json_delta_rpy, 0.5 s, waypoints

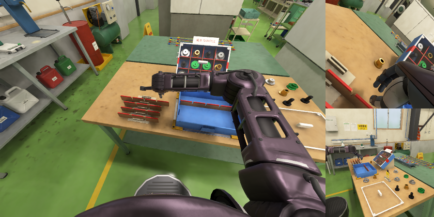R 567 6 90, 6 -1 -100, 99 -15 6, 14, tips 13 26 104, 20 53 105, 5 53 105, -9 34 55, -18 32 50. Base. Head 0 52. Camera 127 -2 528, 62 0 -79, 0 -100 0

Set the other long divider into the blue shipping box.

{"arm": {"position": {"x": 10.1, "y": 104.3, "z": -17.1}, "rotation": {"roll": 0.1, "pitch": 1.2, "yaw": -1.7}, "thumb": {"thumb_x": 0.0, "thumb_y": -0.1, "thumb_z": 0.0}, "index": {"index_x": 0.0, "index_y": 0.1, "index_z": 0.0}, "middle": {"middle_x": 0.0, "middle_y": 0.1, "middle_z": 0.0}, "ring": {"ring_x": -0.1, "ring_y": 0.5, "ring_z": -0.4}, "little": {"little_x": 0.2, "little_y": 0.0, "little_z": 0.1}}, "head": {"pan": 0.0, "tilt": -0.1}}
